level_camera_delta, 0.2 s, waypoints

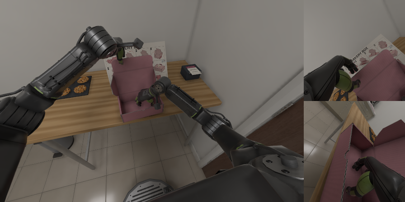R -37 538 462, 9 96 27, -99 6 12, 60, tips 15 10 125, 24 84 125, 7 84 125, -10 41 66, -22 39 59. L -142 257 502, -4 91 41, 10 41 -91, 25, tips 15 -27 125, 23 -67 125, 6 -67 125, -10 -40 66, -22 -39 59. Base. Head -17 48. Camera 1421, 0 74 67, 100 0 0

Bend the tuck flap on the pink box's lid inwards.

R503507500499500497498t500500500i501496501m500501500r500500500l501500500 L499510503500500500492t500495500i500504500m500504500r500500500l500500499 B500500500
